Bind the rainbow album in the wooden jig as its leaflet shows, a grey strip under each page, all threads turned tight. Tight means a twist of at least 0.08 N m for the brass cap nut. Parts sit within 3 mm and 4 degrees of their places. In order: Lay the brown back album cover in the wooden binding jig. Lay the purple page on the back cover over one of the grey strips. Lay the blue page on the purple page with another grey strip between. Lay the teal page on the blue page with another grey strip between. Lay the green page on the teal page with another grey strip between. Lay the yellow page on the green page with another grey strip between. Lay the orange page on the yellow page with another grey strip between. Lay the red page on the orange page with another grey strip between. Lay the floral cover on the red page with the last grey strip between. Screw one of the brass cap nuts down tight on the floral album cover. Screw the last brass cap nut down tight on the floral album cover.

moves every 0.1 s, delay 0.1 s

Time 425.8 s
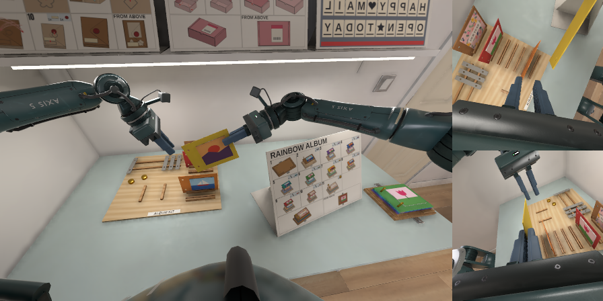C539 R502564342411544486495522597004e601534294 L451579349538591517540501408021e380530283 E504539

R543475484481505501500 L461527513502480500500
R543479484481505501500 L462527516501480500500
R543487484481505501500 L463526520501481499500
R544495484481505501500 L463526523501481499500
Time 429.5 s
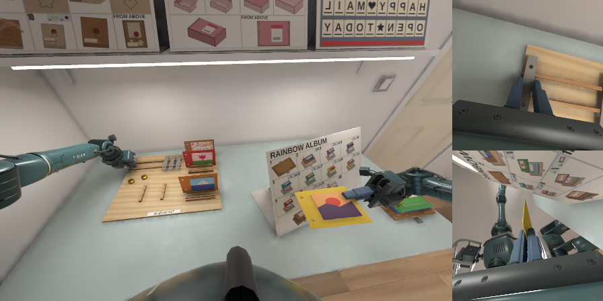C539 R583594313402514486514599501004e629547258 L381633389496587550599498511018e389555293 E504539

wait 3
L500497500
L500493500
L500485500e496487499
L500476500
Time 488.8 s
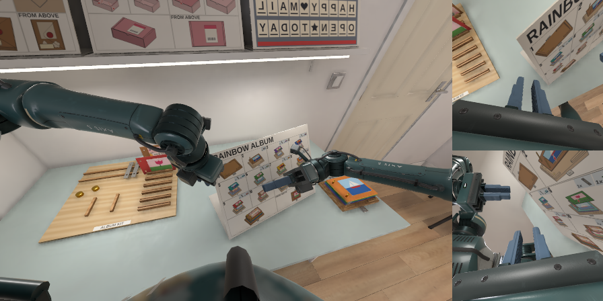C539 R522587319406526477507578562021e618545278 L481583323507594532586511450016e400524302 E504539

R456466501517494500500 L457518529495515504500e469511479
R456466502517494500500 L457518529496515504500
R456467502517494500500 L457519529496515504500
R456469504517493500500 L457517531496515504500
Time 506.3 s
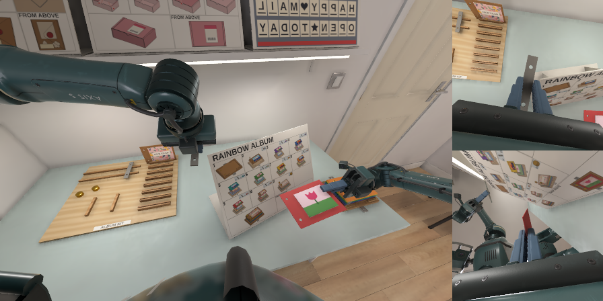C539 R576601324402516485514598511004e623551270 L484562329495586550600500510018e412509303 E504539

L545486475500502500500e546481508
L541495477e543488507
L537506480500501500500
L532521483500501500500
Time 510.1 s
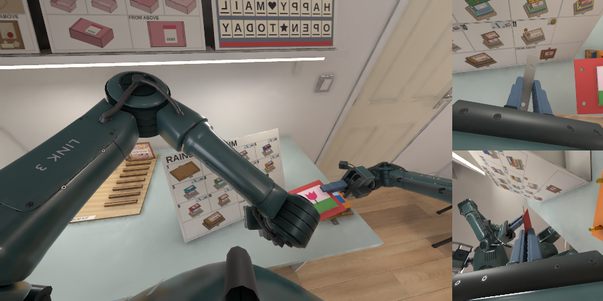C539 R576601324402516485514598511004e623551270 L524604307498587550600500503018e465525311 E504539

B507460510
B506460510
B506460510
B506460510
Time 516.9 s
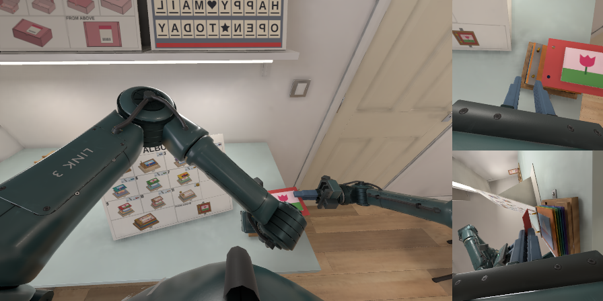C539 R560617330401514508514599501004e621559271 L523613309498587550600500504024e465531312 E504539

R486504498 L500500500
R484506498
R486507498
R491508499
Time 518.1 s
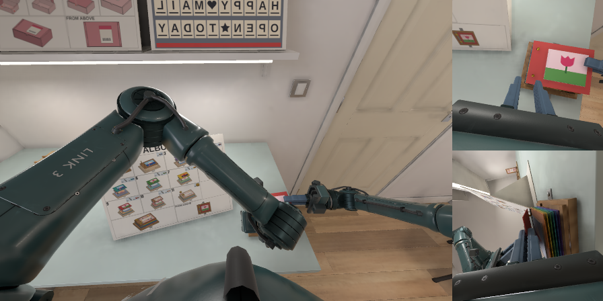C539 R552623329401514507514599501004e618563273 L523613309498587550600500504024e465531312 E504539

hold
R500500500
hold
R502500500
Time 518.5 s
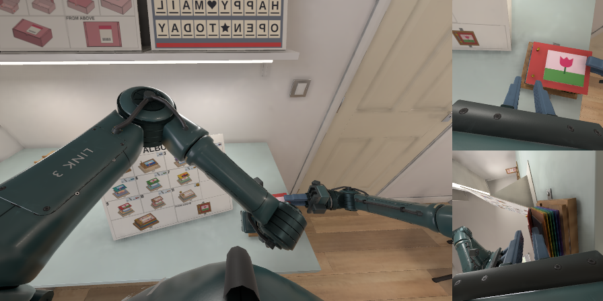C539 R552623329401514507514599501018e618563272 L523613309498587550600500504024e465531312 E504539

R507500500
R514500499 L500500500500500500492
R520500498
R523498498
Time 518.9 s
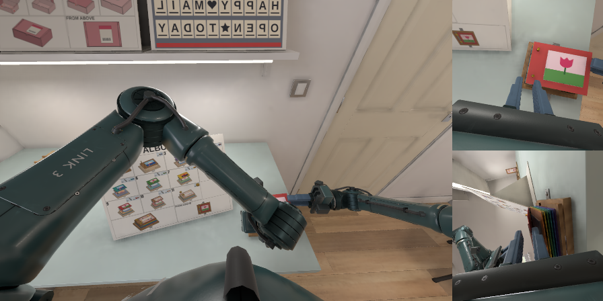C539 R556623329401514507514599501018e619563272 L523613309498587550600500504016e465531312 E504539

R521495498e504494497
R516490499
R510485500
R505485499
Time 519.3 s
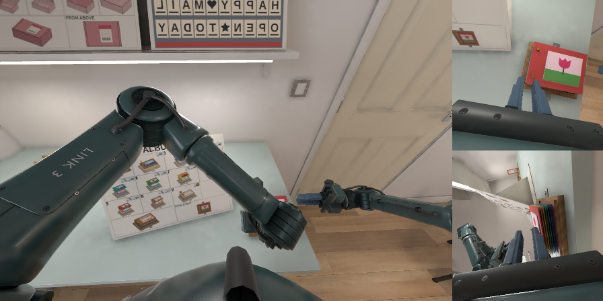C539 R564620328401514508514599501018e621561270 L523613309498587550600500504016e465531312 E504539

R502488499
R501493500500500500503
hold
R500499500
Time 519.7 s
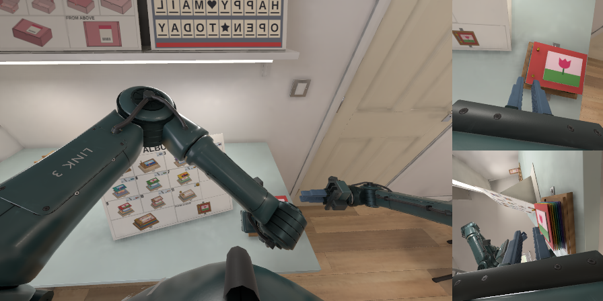C539 R565615328401514508514599501021e623558268 L523613309498587550600500504016e465531312 E504539

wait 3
B500501500
B499502498
B497504496
B496507494
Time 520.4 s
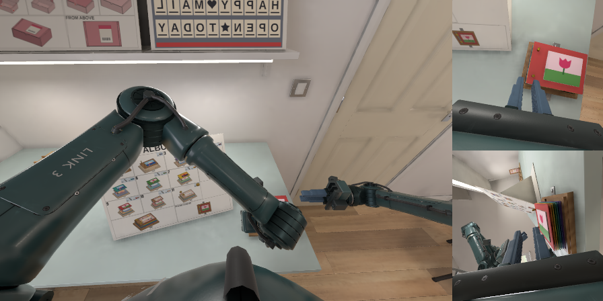C539 R565615328401514507514599501021e623558268 L523613309498587550600500504016e465531312 E504539

B494510493
B493512491
B492515488
B491517486
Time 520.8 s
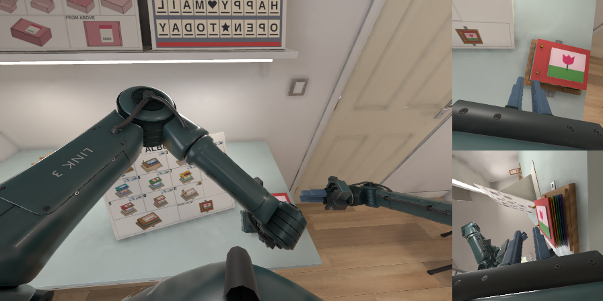C539 R565615328401514507514599501021e623558269 L523613309498587550600500504016e465531313 E504539

B490519485
B488521483
B487523481
B486525480
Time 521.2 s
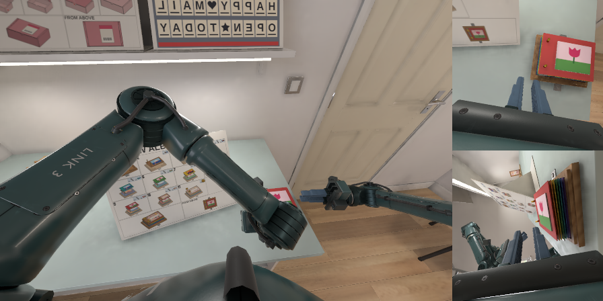C539 R565615328401514507514599501021e624558270 L523613309498587550600500504016e465531313 E504539

R500500500 B485527479
L500500500 B484529477
B483531475
B483533474
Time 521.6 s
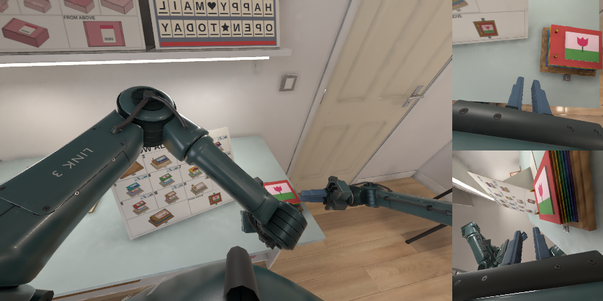C539 R565615328401514508514599501021e624558270 L523613309498587550600500504016e466531313 E504539

B482534473
B481535471
B480537470
B479538470
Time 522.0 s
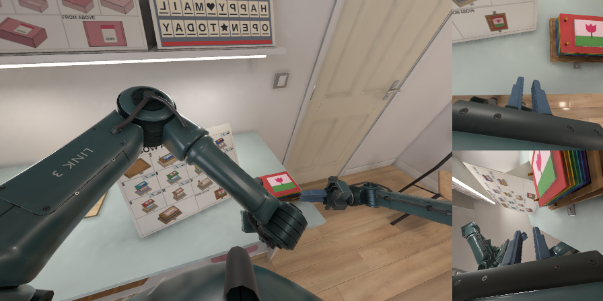C539 R565615328401514508514599501021e624558270 L523613309498587550600500504016e466531313 E504539

B479539469
B479540469
B478541468
B478541467
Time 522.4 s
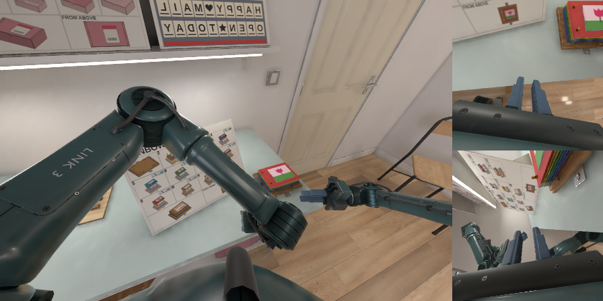C539 R565615328401514508514599501021e623558268 L523613309498587550600500504016e465531312 E504539

B478541467
B478541467
B477542466
B478542466
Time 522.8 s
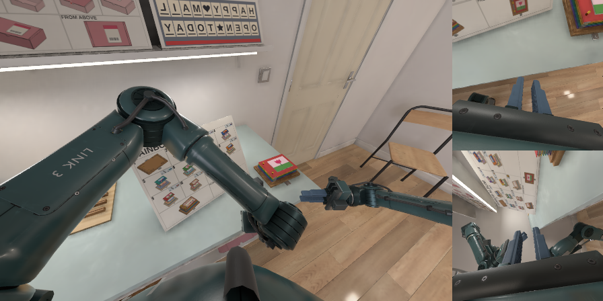C539 R565615328401514508514599501021e624558271 L523613309498587550600500504016e466531313 E504539

B478542467
B478541468
B478541468
B478540468
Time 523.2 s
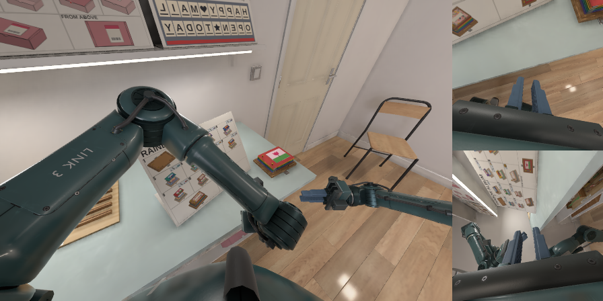C539 R565615328401514508514599501021e623558268 L523613309498587550600500504016e465531313 E504539

B479540468
B479538469
B480537470
B480536471
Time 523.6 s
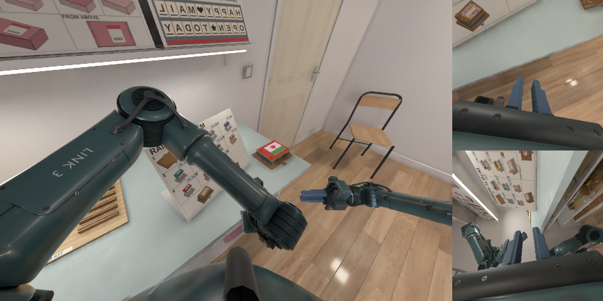C539 R565615328401514508514599501021e623558268 L523613309498587550600500504016e465531312 E504539

B481535472
B482534473
B483532475
B484531476
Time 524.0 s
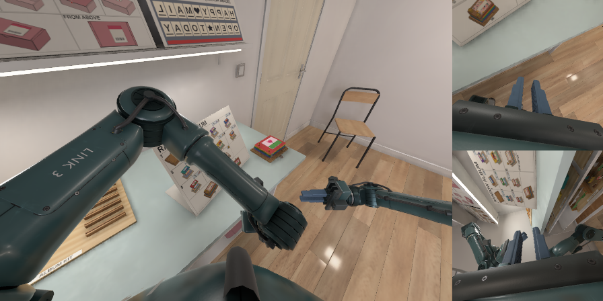C539 R565615328401514508514599501021e623558268 L523613309498587550600500504016e465531312 E504539

B484528477
B485526478
B486524480
B488523482
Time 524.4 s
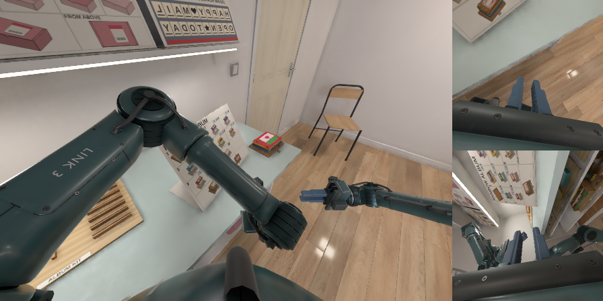C539 R565615328401514508514599501021e623558268 L523613309498587550600500504016e465531313 E504539

B489521484
B490518486
B491516487
B492513489
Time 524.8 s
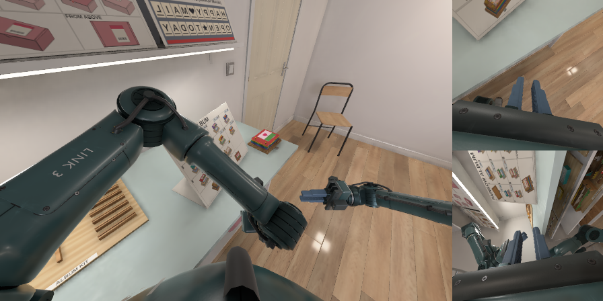C539 R565615328401514508514599501021e623558268 L523613309498587550600500504016e465531313 E504539

B494511491
B495509493
B497507495
B498504497
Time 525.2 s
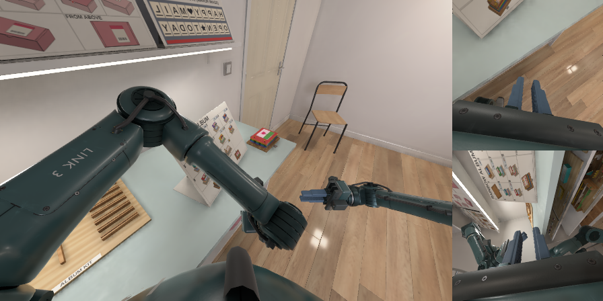C539 R565615328401514508514599501021e623558268 L523613309498587550600500504016e465531312 E504539

hold
hold
hold
hold
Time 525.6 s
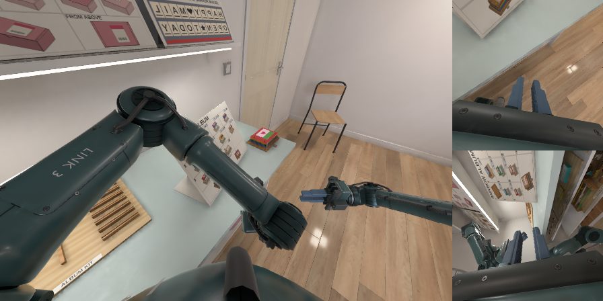C539 R565615328401514508514599501021e623558268 L523613309498587550600500504016e465531312 E504539

R492496499503499501500 L491497502499501500500
R482491499507497502500 L480494505498503501500
R468485498511495502500 L466489509497504501500
R457481497515494503500 L455485512496506501500
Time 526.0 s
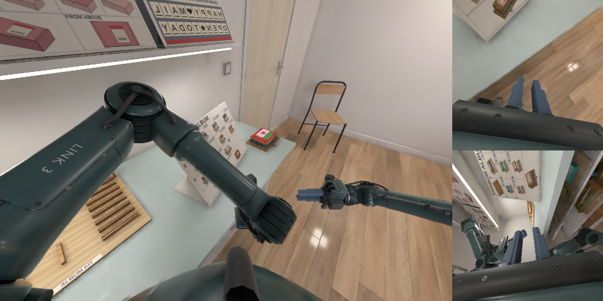C539 R558612328401511505511599511021e622558268 L515610311499588548600501500016e455527314 E504539

R452479496518493504500 L450483514495507501500e439478499
R452478496518493504500 L449484514495507502500e435478494
R453478496518493504500 L449484513495506502500e436480487
R453478496518493504500 L449484512495506502500
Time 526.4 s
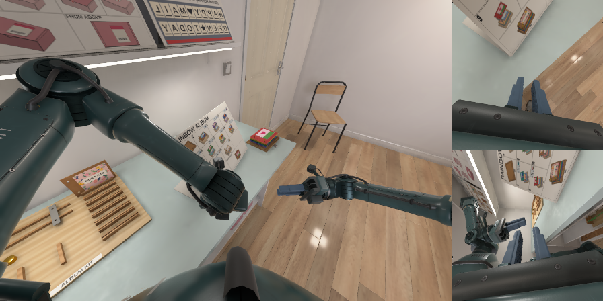C539 R538603326400505496503593537021e620558272 L493603317502591542599503490016e428519312 E504539

R452478496518492504500e487501518 L449483513495507502500
R452478496517492504500e484500521 L449484513495507502500
R453479496517493504500e483502520 L449487513495506501500
R453479496518493505500e481503520 L449490513495506501500
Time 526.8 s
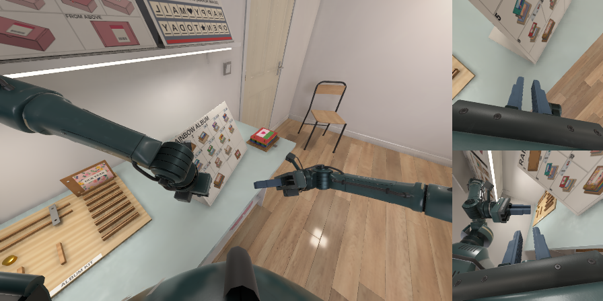C539 R517593325401502486493580560021e614559280 L472597323503593536598504480016e401515299 E504539

R453479496518493505500e478502522 L448493514495507502500e449513461
R452479496517493504500 L448497514495507502500e454522462
R452479496517493504500 L447501514495507502500e461524463
R453479496518493504500 L447503514495507502500e468525465
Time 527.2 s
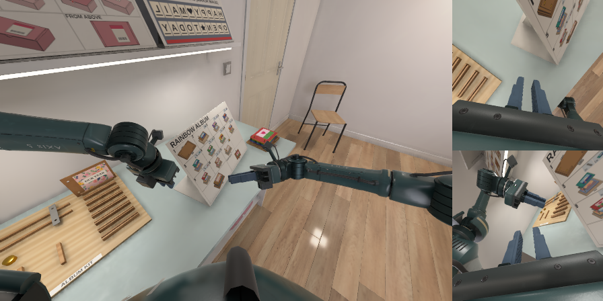C539 R497584323403500475480561577021e603559290 L449595329504596529595505471016e381523282 E504539

R454480496518493504500 L447504514495508502500
R453479496518493504500 L446504515495508502500
R453480496517493504500 L446504515496507501500
R453480496517493504500 L447505514496507501500
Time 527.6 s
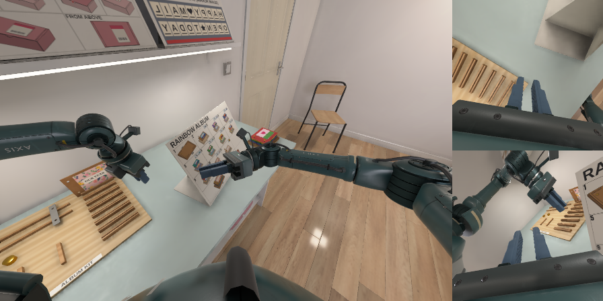C539 R479577321406502466470540586021e593558297 L428596335504597522592505461016e373529272 E504539

R453480496518493504500 L447504514495507502500
R454480496518493504500e457488516 L447504515495507502500
R456481497516494504500e457487513 L446504515496507502500
R460483497515494504500e459489509 L446504514496507502500
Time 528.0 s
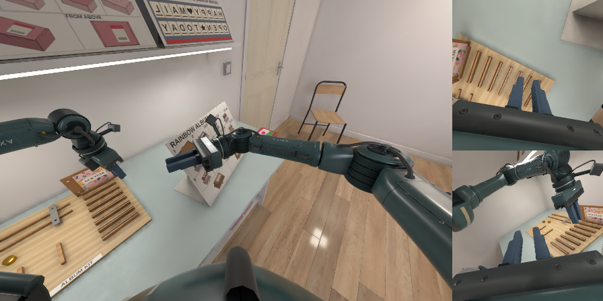C539 R457567320410507456457512590021e570554306 L402598342504599514587504451016e370533266 E504539

R470487497511496503500e468491506 L446504514496507502500
R481493498507498501500 L447504515496507501500
R492497500503499501500 L447504515496507501500
L447503515496507502500e510495522
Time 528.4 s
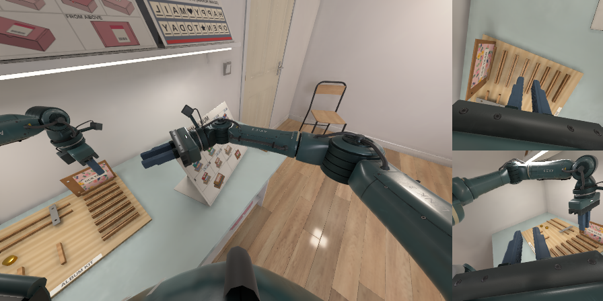C539 R448564319412511453453500588021e561551308 L382600347503600508583502444016e371534268 E504539

R500500500500500500500 L447503515496507502500
L449502515497507502500
L458504512497506502500
L470503510498504502500
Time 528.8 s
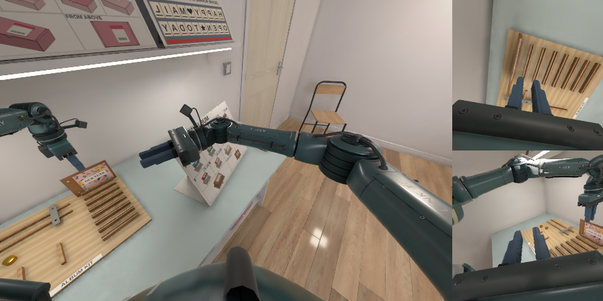C539 R447563319412511453453500588021e561551308 L358602353501600501576500435016e378534282 E504539

L484501506499502501500
L493500502
hold
hold
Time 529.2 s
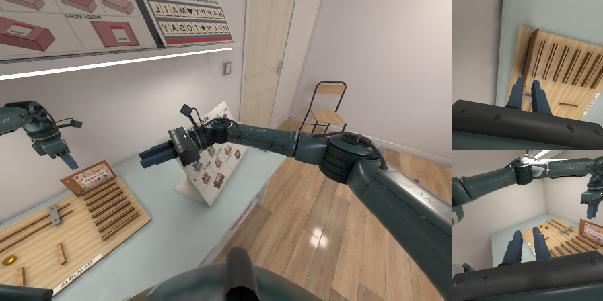C539 R447563319412510453453500588021e561551308 L354602355500600500575499433016e381535286 E504539

hold
L499503501
L499508501501500501500
L499514501
L499518500501500501500
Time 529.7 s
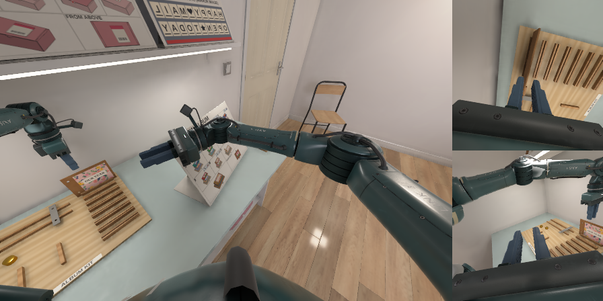C539 R447563319412510453453500588021e561551308 L353604355499600501575501433016e381537286 E504539

L499521500501500501500
L500521500
L500520501
L500517501
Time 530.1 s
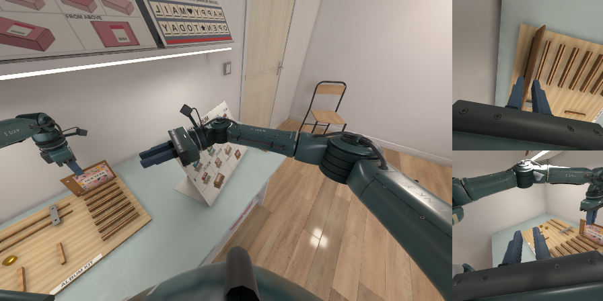C539 R447563319412510453453500588021e561551308 L353613355499600501575502433016e381541287 E504539

L499511500
hold
L500501500
hold
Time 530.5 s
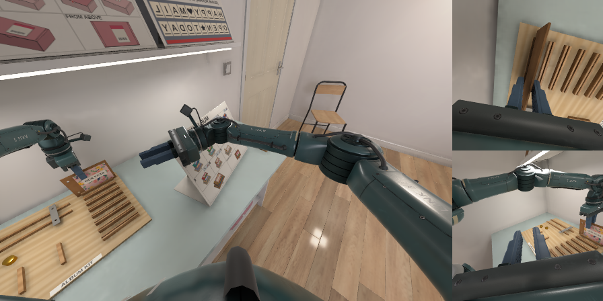C539 R447563319412510453453500588021e561551308 L353617355499600502575502433016e382542287 E504539

L500500500500500500484
hold
hold
hold
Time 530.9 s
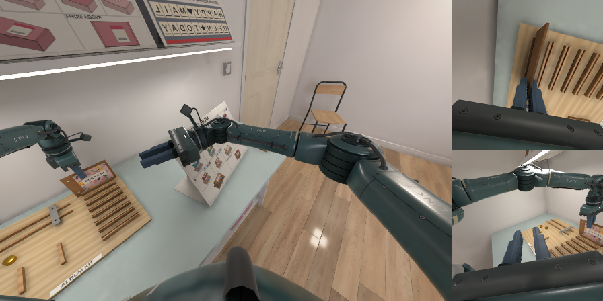C539 R447563319412510453453500588021e561551308 L353617355499600501575502433003e382542287 E504539

hold
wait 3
R500500501 L499497500
L500493500
R499500501 L505488497
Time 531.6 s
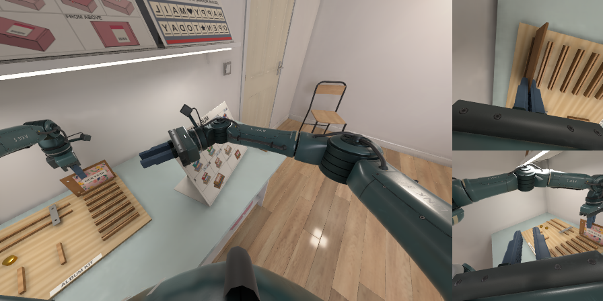C539 R448563319412510453453500588021e560551308 L353616355499600501575502434002e382541287 E504539

R499501501 L512485493500501500500
R499501501 L526486484499503499500
L537489477499504500500
L544490472500505500500
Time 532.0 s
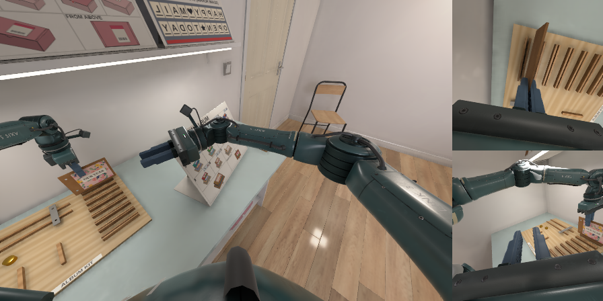C539 R447564320412510453453500588021e560551308 L361610351499600502573502432002e375536276 E504539

L546490471499505499500
L548490470499505499500
R500500501 L548490470499506500500
L547490470499506500500
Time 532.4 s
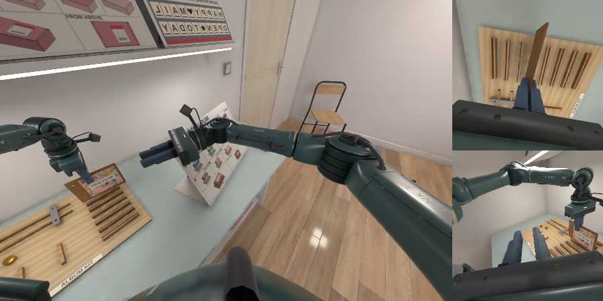C539 R447564320412510453453500588021e560551308 L381606339499600502567502426002e369536263 E504539

L546489471499505499500
L543484472499505499500
L539478472499505500500
L534470473499505500500
